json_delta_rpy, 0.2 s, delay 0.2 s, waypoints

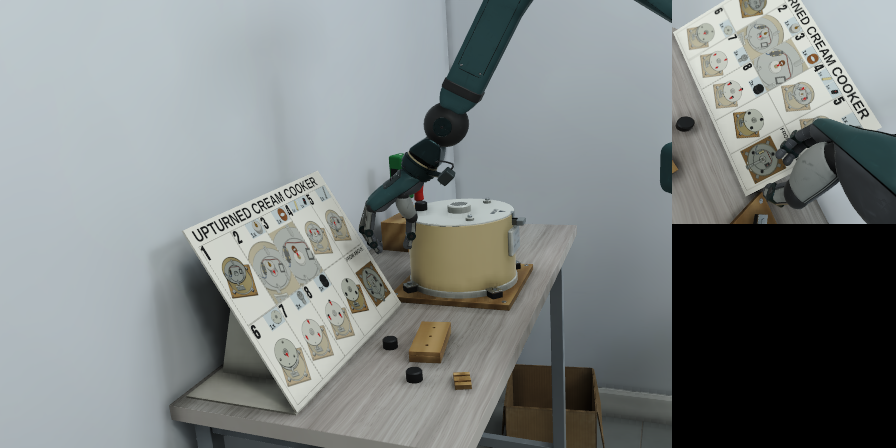R 444 -413 137, -12 -11 -99, 82 -58 -3, 36, tips 15 21 125, 24 72 125, 7 73 125. Base. Camera 1092 635 499, -44 -86 -25, -87 48 -10

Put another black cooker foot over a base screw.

{"arm": {"position": {"x": 55.8, "y": 60.7, "z": -50.0}, "rotation": {"roll": -5.7, "pitch": 3.5, "yaw": 17.3}, "grip": 0.37, "thumb": {"thumb_x": -0.1, "thumb_y": 0.1, "thumb_z": 0.0}, "index": {"index_x": 0.0, "index_y": -0.2, "index_z": 0.0}, "middle": {"middle_x": 0.0, "middle_y": 0.1, "middle_z": 0.0}}, "base": {"forward": -0.1, "left": 0.0, "turn_left": -0.1}}
